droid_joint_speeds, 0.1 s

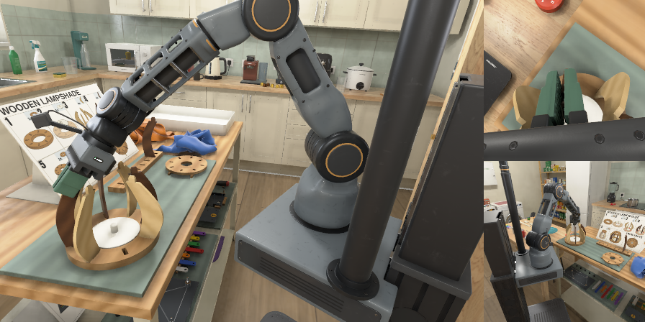R joints -38 27 104 59 26 95, 453 395 171, 19 62 -76, 96 -29 0, 6. Torso joints 542. Base. Camera -100 600 466, 51 -76 -41, -81 -58 6

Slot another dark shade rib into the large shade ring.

[0.00, 0.05, 0.01, 0.11, -0.03, -0.12, 1.00, 0.000, 0.000, 0.000, 0.00]
